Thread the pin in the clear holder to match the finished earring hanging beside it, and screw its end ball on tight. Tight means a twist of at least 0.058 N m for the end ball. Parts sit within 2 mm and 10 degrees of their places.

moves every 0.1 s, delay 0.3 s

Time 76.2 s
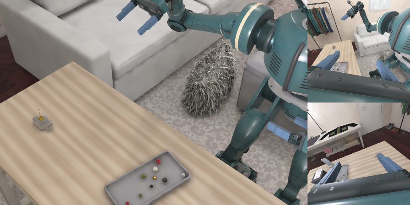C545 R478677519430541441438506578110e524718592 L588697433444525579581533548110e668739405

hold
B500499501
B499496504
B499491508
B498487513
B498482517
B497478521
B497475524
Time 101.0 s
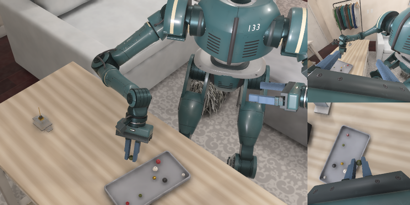C545 R475756449484590460407500538017e450728536 L574697464413525543549534580110e657739477

R455494531500517500500
R454498531500517500500
R454500531500517500500
R454500531500518500500
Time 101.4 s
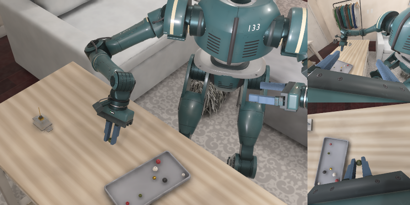C545 R457750461475590465419500558017e444721549 L574697464413524543549533580110e657739477

R453500532501518500500
R454500532501518500500
R455500532500517500500
R455500532500517500500
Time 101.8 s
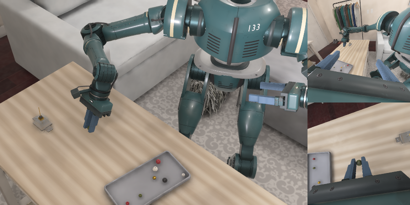C545 R437749474467590472436500577017e440711563 L574697464413524543549533580110e657739477

R454500532500517500500
R454501532500516500500
R455503532501514501500
R458506530501511501500
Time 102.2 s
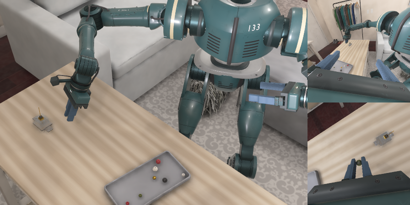C545 R418749487461590481457500590017e439698573 L574697464413525543549534580110e657739477

R462507526500508500500
R471506521500505500500
R481505514
R491503507
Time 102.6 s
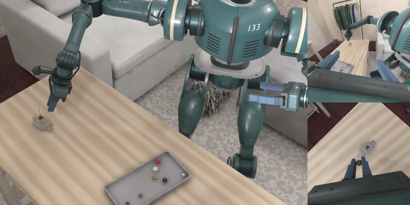C545 R400751500458590489474500597017e441688578 L574697464413525543549533580110e657739477

hold
R500500500
hold
R499500499500501500500
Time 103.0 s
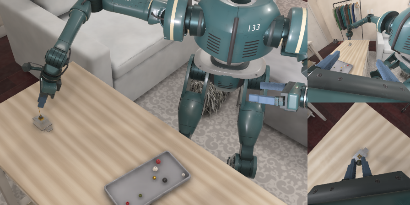C545 R393752505458590490477500597017e441686578 L574697464413525543549533580110e657739477

R495501499
R491502498
R491503498
R494503498
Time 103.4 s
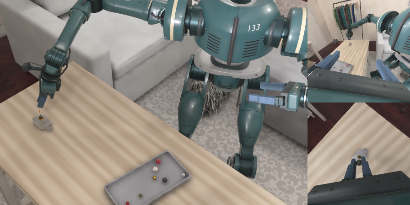C545 R392753505458590491478500598017e441687578 L574697464413525543549534580110e657739477

R497503499
R499503500
R500504501
R500505500
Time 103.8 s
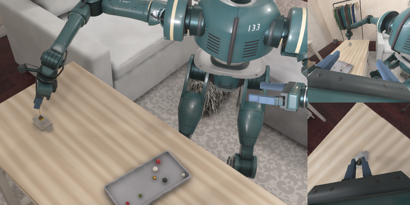C545 R389754504458590491478500598017e440690577 L574697464413525543549534580110e657739477

R499509499
R498514499
R498518499
R499519499
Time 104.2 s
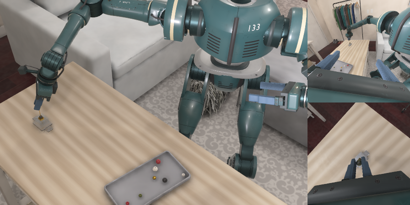C545 R389756504458590491478500598017e440691576 L574697464413525543549534580110e657739477

R500518500
R500514500
R500508500
R500503500
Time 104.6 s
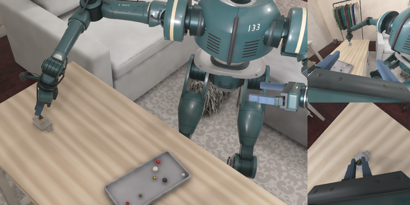C545 R388764503458590491478500598017e440695575 L574697464413525543549533580110e657739477

hold
hold
R500499500500500500509
hold
